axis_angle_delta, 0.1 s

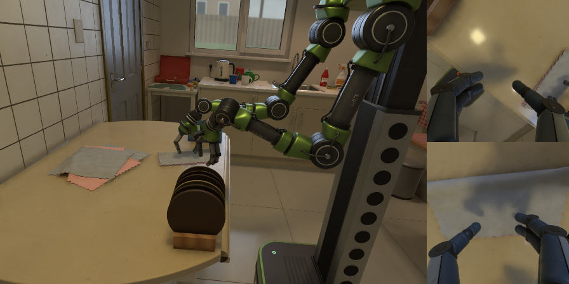R 658 -147 827, 0 0 -100, -94 -34 0, 58, tips 0 -38 146, 12 37 147, -12 37 147. L 549 93 907, 9 -10 -99, 66 -74 14, 50, tips 0 34 145, 12 -33 146, -12 -33 147. Base. Camera 487 1030 1342, 4 -93 -36, -100 -6 6

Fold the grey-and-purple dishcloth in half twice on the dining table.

right position: 0.1 0.1 -1.3; rotation: 0.05 -1.00 0.04 0.1; gripper: 5.9; thumb: 0.0 0.0 0.0; index: 0.0 0.0 0.0; middle: 0.0 0.0 0.0
left position: 0.0 0.0 0.0; gripper: 5.0; thumb: 0.0 0.0 0.0; index: 0.0 0.0 0.0; middle: 0.0 0.0 0.0
base: 0.0 0.0 0.0
